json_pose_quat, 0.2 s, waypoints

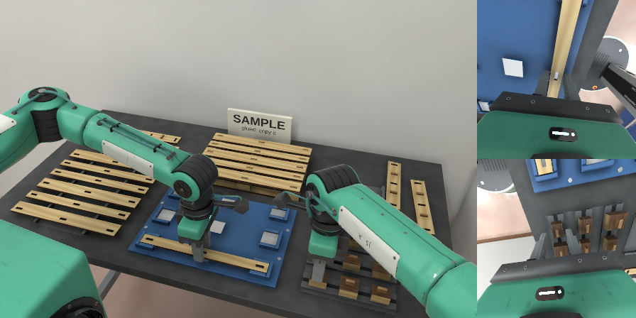R 489 -369 61, -1 0 -100, 99 12 -1, 39. L 459 -115 27, 0 0 -100, -99 -11 0, 30. Base. Camera -54 -440 731, 73 33 -60, 40 -91 -1
{"right": {"position": [0.489, -0.369, 0.061], "rotation": [0.005, -0.664, -0.747, 0.003], "gripper": 0.039}, "left": {"position": [0.459, -0.115, 0.027], "rotation": [0.001, 0.745, -0.667, 0.000], "gripper": 0.030}, "base": [0.000, 0.000, 0.000]}

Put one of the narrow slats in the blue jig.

{"right": {"position": [0.489, -0.369, 0.062]}, "left": {"position": [0.459, -0.115, 0.026], "rotation": [0.003, 0.745, -0.667, 0.002], "gripper": 0.034}, "base": [0.000, 0.001, 0.000]}
